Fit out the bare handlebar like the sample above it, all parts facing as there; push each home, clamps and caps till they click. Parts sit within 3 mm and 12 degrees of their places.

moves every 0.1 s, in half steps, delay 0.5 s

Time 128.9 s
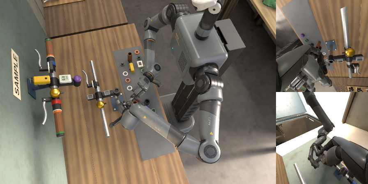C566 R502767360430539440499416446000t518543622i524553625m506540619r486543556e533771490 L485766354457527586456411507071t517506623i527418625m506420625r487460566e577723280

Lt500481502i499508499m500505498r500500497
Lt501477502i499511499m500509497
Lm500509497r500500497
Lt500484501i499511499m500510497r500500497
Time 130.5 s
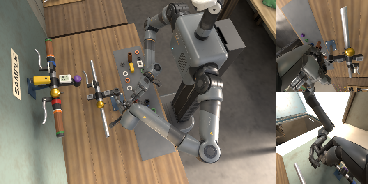C566 R502768360430539440499416446000t518543622i524553625m506540620r486543556e533771490 L484766354457527586456411507064t517501624i527417624m506424624r487460561e577723280

Lt500509497i501490500m500482500r500500504
Lt500506498m500493500
Rt498537476i497468482m500505504 Lr500500502
Rt495531482i497472486m500509506 Lt501500499
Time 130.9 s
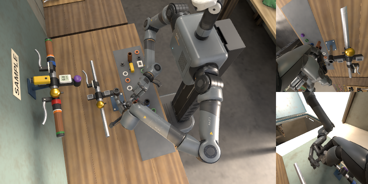C566 R502768360430539440499416446000t518543622i524553625m506540620r486543556e533771490 L484766354457527586456411507074t517506623i527412625m506419624r487460561e577723280

Rt495530483 Lt501498500
Lt501496501
Rt496533480i497470484m500508505 Lt501495502
Rt497537477i497468483m500506504 Lt500494502
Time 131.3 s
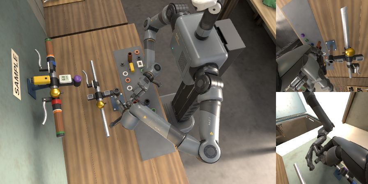C566 R502767360430539440499416447000t517543622i524552625m506541620r486543556e533771490 L485766354457527586456411507096t517517620i529399625m506398624r487460566e577723280

Rt499540473i497466481m500503503 Lt500494502
Rt497535478i497469483m500506504 Lt500494502
Rt495530482i498472485m500509505 Lt500495501
Rt496532480i497471484m500508505 L504500498501498503500t500496501
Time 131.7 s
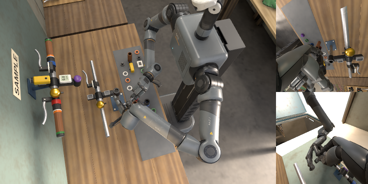C566 R502767360430539440499416447000t517543622i524554626m506541620r486543556e533771490 L485766354457527586456411507096t517515620i529399625m506398624r487460567e577723280

Rt497536477i497469483m500505504 L507498495502494504500t500498500
L513496489505488507500t499501499
Rt495530483i498472486m500508506 L517496482506482513500
L520494477509478517500
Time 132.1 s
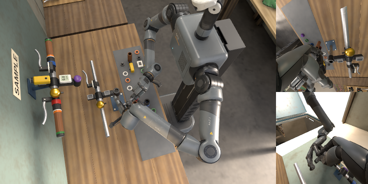C566 R502768360430539440499416446000t517543622i524553626m506541620r486543556e533771490 L484766354457527586456411507094t518509622i529399625m506398624r487460567e577723280

L524492474510476519500t500504500
L521494480510478519500t500505500
L512494486507480516500
L500496496506484510500t500500501
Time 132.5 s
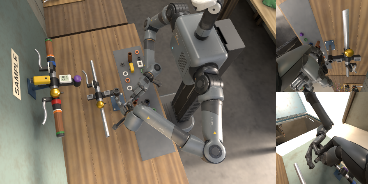C566 R501767360430539440499416446000t517544622i524553626m506542620r486543556e533771490 L486765352450523584460409501092t518507622i529399625m506398624r487460567e582720280

L493498505505490507500t500497501
L487500511504496505500t500496501
L486500513t500496501
L490500510
